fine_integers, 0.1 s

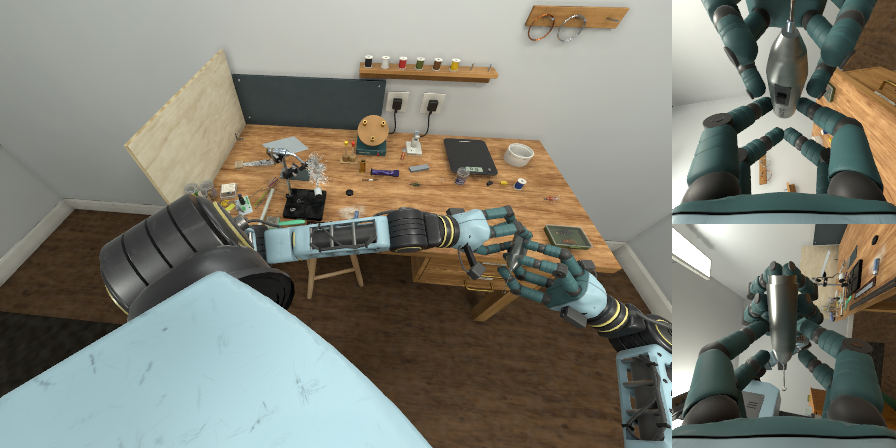R 508 38 247, -26 95 18, -3 18 -98, 33, tips 19 -25 131, 19 24 131, -19 24 131, -19 -24 131. L 555 76 253, 83 -54 -14, -5 18 -98, 21, tips 18 19 131, 19 -18 131, -19 -7 127, -19 7 127. Camera 101 59 659, 39 48 -79, 78 -63 0
50834,3794,24699,-13770,-1927,2093,3325,1858,-2503,13120,1857,2442,13056,-1857,2442,13056,-1857,-2442,13056,55481,7590,25349,-8275,17783,-14445,2098,1841,1903,13072,1857,-1815,13058,-1857,-668,12689,-1857,671,12688

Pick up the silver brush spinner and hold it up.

50834,3789,24706,-13771,-1921,2091,3011,1858,-1950,13122,1857,1962,13110,-1857,1961,13110,-1857,-1961,13110,55460,7591,25377,-8301,17798,-14437,589,1842,1000,12772,1757,-412,12557,-1857,-391,12580,-1857,394,12580
